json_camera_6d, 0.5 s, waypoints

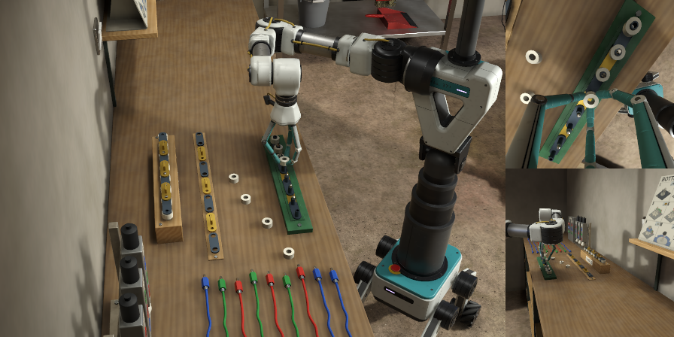R 92 -25 1863, 0 79 61, 99 -9 12, 22, tips 0 -15 199, 16 9 200, -15 10 199. Base. Camera 1185, 0 -79 -61
{"arm": {"position": [0.092, -0.025, 1.863], "rotation": [-0.147, -0.607, 0.781, 0.989, -0.090, 0.116], "gripper": 0.022, "thumb": [0.000, -0.015, 0.199], "index": [0.016, 0.009, 0.200], "middle": [-0.015, 0.010, 0.199]}, "base": [0.000, 0.000, 0.000]}

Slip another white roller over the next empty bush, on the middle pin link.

{"arm": {"position": [0.091, -0.014, 1.872], "rotation": [-0.147, -0.608, 0.780, 0.989, -0.090, 0.116], "gripper": 0.007, "thumb": [0.000, -0.006, 0.196], "index": [0.001, 0.000, 0.194], "middle": [-0.002, 0.002, 0.194]}, "base": [0.000, 0.000, 0.000]}
